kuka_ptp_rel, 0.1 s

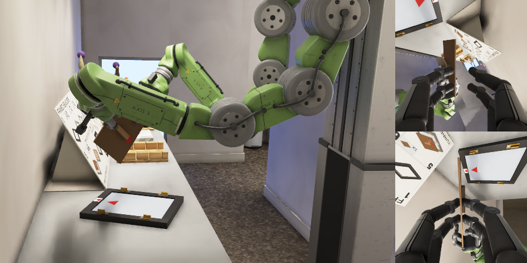R joints 26 0 12 125 96 -136 -102, 498 -211 256, 56 48 -68, -79 55 -27, 0, tips 19 -6 146, 18 6 146, -18 7 146, -18 -6 146. L joints -5 17 36 58 104 -116 -151, 579 -77 285, -2 -91 -42, 86 -22 45, 26, tips 18 21 146, 18 -21 146, -18 -21 146, -18 21 146. Torso joints 769. Base. Camera 489 1090 510, -14 -96 -23, -99 13 4

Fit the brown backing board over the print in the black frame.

R: PTP_REL {A1 0.01, A2 0.06, A3 -0.03, A4 -0.08, A5 -0.01, A6 0.02, A7 -0.04}
L: PTP_REL {A1 -0.72, A2 2.66, A3 -0.85, A4 -2.94, A5 0.74, A6 -2.74, A7 0.62}
L: GRIP(18.6)
L: SET_thumb({thumb_x 0.0, thumb_y -2.0, thumb_z 0.0})
L: SET_index({index_x 0.0, index_y 2.0, index_z 0.0})
L: SET_middle({middle_x 0.0, middle_y 2.0, middle_z 0.0})
L: SET_ring({ring_x 0.0, ring_y -2.0, ring_z 0.0})
